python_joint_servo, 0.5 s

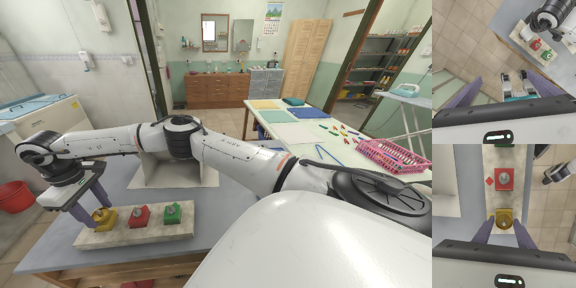R joints 88 5 -90 54 -92 89 -167, 572 -38 96, -1 0 -100, -59 81 0, 55. L joints 141 23 -112 83 -45 97 -126, 426 112 391, 0 0 -100, 0 -100 0, 128. Torso joints 371. Base. Head -52 34. Camera 125 -69 538, 51 -65 -57, -78 -62 0
right.servo_j([1.529, 0.091, -1.566, 0.940, -1.600, 1.551, -2.918])
right.gripper.move(0.055)
left.servo_j([2.457, 0.396, -1.951, 1.450, -0.781, 1.699, -2.195])
left.gripper.move(0.128)
torso.move(0.371)
base.move(0.000, 0.000, 0.000)
head.move(-0.901, 0.601)

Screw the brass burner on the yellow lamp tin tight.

right.servo_j([1.528, 0.094, -1.565, 0.944, -1.601, 1.551, -2.823])
right.gripper.move(0.039)
head.move(-0.899, 0.601)
